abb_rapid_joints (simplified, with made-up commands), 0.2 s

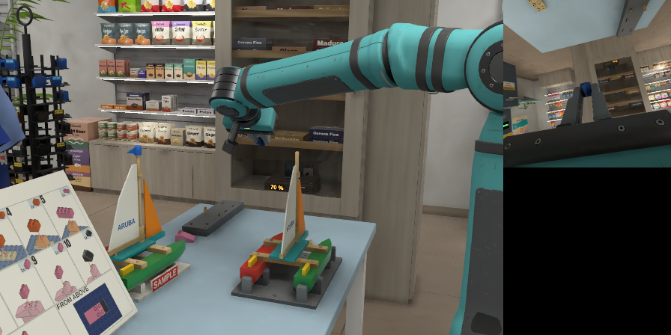R joints 32 -6 107 -59 63 87, 486 -473 1042, -12 -83 -55, 99 -15 0, 15. Base. Camera 264 816 1258, 18 -96 -21, -98 -19 1
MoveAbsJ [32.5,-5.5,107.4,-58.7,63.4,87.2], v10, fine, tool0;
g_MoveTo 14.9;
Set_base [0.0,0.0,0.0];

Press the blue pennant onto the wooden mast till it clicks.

MoveAbsJ [29.7,-11.9,110.7,-58.1,67.5,85.8], v300, fine, tool0;
g_MoveTo 0.0;
